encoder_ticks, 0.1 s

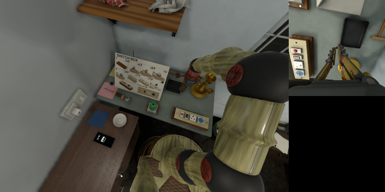R joints -3 1 43 94 0 40 87, 532 29 105, 1 0 -100, 99 11 1, 7. Torso joints 210. Base. Camera 38 208 851, 43 12 -89, 26 -97 0
2011,2061,2537,3123,2048,2508,3037,7,210,0,0,2048

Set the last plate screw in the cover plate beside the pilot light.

2010,2001,2552,3192,2040,2489,2839,0,210,0,0,2048
